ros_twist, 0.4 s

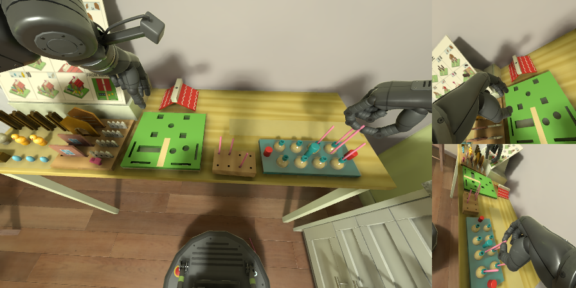R 392 -302 970, 7 7 -100, 63 77 10, 0, tips 17 37 106, 19 53 108, 6 43 68, -10 41 61, -22 40 54. L 479 195 984, 0 0 -100, -98 -21 0, 32, tips 15 -23 124, 24 -70 125, 7 -70 125, -10 -40 66, -21 -39 59. Base. Camera 164 1 1236, 57 2 -82, 2 -100 -1

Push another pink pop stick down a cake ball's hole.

right_twist: {linear: {x: -0.001, y: 0.001, z: -0.018}, angular: {x: 0.00, y: 0.00, z: 0.00}}
right_gripper: {position: 0.000}
right_thumb: {thumb_x: 0.000, thumb_y: 0.000, thumb_z: 0.000}
right_index: {index_x: 0.000, index_y: 0.000, index_z: 0.000}
right_middle: {middle_x: 0.000, middle_y: 0.000, middle_z: 0.000}
right_ring: {ring_x: 0.000, ring_y: 0.000, ring_z: 0.000}
right_little: {little_x: 0.000, little_y: 0.000, little_z: 0.000}
left_twist: {linear: {x: 0.000, y: 0.000, z: 0.000}, angular: {x: 0.00, y: 0.00, z: 0.00}}
left_gripper: {position: 0.032}
left_thumb: {thumb_x: 0.000, thumb_y: 0.000, thumb_z: 0.000}
left_index: {index_x: 0.000, index_y: 0.000, index_z: 0.000}
left_middle: {middle_x: 0.000, middle_y: 0.000, middle_z: 0.000}
left_ring: {ring_x: 0.000, ring_y: 0.000, ring_z: 0.000}
left_little: {little_x: 0.000, little_y: 0.000, little_z: 0.000}
cmd_vel: {linear: {x: 0.000, y: 0.000}, angular: {z: 0.000}}
